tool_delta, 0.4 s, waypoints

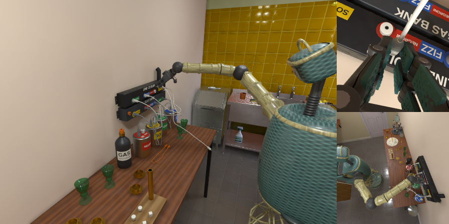R -72 318 1515, -63 66 41, -42 15 -89, 15. Base. Camera 804, 0 35 94, 100 -1 0

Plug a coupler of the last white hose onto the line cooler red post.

R529485535500500500486 B500500500
